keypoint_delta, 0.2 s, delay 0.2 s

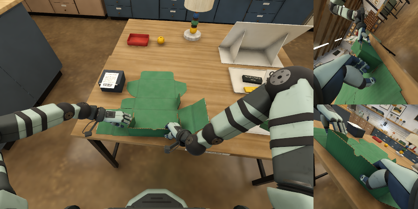R 42 634 286, -36 93 5, -15 -11 98, 0, tips 16 40 100, 16 48 104, 4 47 103, -10 46 102. L -149 637 337, 38 92 7, -93 38 -2, 26, tips 13 -20 104, 17 -59 105, 3 -58 105, -11 -60 102. Base. Head 0 54. Camera 665, 0 81 58, 100 0 0

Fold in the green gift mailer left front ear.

R499512502502501495502502496t501524485i501482492m500494498r500500500 L553490519465502448477512454t500500500i500500500m500498500r500501500 B500500500
